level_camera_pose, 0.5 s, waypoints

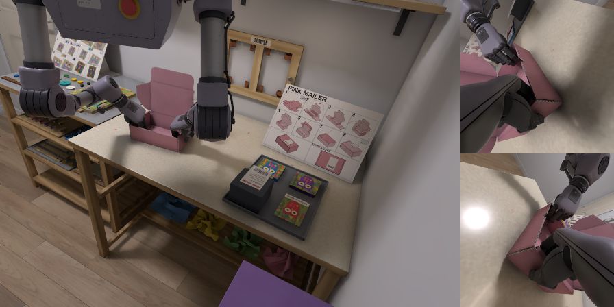R -129 635 998, 13 93 34, -93 0 36, 6, tips 14 33 124, 21 54 123, 5 54 123, -12 44 62, -27 38 56. L -339 644 1060, -4 92 40, -97 -14 22, 3, tips 13 -37 124, 21 -55 122, 5 -56 120, -12 -43 56, -28 -40 51. Base. Camera 676, 7 56 82, 99 -12 0
R468659499513593534407500536006t500500500i500500500m500500500r500500500l500500500 L415661515496592540403486522003t500500500i500500500m500500500r500500500l500500500 B500500500

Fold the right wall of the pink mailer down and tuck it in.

R467659499513593534407499536011t500499500i500505502m500503501r500498498l500500499 L414663514496592540403486522000t507468485i499511495m500511494r500499502 B501500500
